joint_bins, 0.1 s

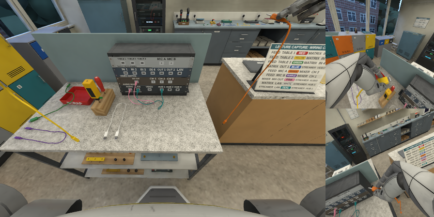R joints 135 106 -107 101 -69 62 -103, 547 -349 1359, 30 70 -65, 82 -54 -20, 1, tips 16 36 134, 18 57 135, 7 49 68, -11 47 60. L joints 131 105 -73 113 -93 103 -72, 449 386 1422, 61 -28 -75, -41 -91 0, 8, tips 15 -31 134, 17 -61 136, 7 -48 68, -11 -47 60. Torso joints 713. Base. Head 0 48. Camera 131 -1 1411, 67 0 -74, 0 -100 0

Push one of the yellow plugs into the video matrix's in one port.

109 125 122 122 159 117 88 0 128 128 128 128 128 128 128 128 128 128 128 128 128 128 128 128 128 128 128 0 128 128 128 128 128 128 128 128 128 128 128 128 128 128 128 128 128 128
